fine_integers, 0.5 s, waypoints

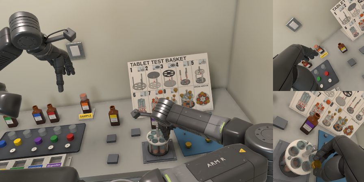R 463 -330 110, 1 0 -100, 99 -17 1, 16, tips 8 32 125, 20 62 128, 3 63 128, -10 40 66, -21 39 59. L 437 -12 407, 0 0 -100, -100 0 0, 96, tips 15 12 123, 21 -106 124, 4 -106 125, -13 -107 122, -28 -104 102. Base. Camera -198 -300 721, 85 8 -51, 2 -99 -11
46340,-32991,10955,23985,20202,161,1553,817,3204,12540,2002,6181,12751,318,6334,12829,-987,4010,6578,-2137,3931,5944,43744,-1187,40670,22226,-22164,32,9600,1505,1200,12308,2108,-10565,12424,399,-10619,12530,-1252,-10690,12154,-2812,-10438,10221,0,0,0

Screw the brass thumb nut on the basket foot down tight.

46307,-33074,10816,24036,20179,82,1860,852,2990,12495,2002,6276,12758,252,6544,12818,-1019,4035,6503,-2155,3941,5898,43748,-1204,40670,22228,-22168,34,9600,1505,1200,12308,2108,-10565,12424,399,-10619,12530,-1252,-10689,12154,-2812,-10438,10221,-2,15,1
